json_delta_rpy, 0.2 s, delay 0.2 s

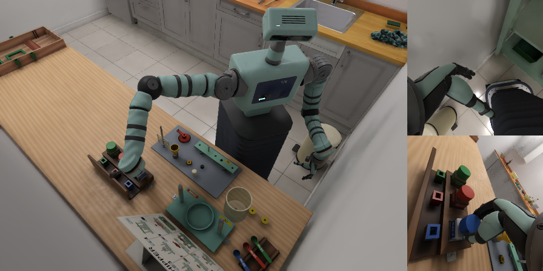R 206 -652 979, 0 0 -100, -100 9 0, 36, tips 11 14 104, 17 63 105, 3 62 105. L 308 154 755, -48 -43 -77, -70 -35 63, 81, tips 13 10 103, 18 -89 104, 3 -90 105. Base. Camera 813 -553 1896, -60 19 -78, 28 96 2

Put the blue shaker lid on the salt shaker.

{"right": {"position": {"x": 0.2, "y": 0.3, "z": -0.2}, "rotation": {"roll": 0.0, "pitch": -0.2, "yaw": -22.6}, "grip": 0.27}}
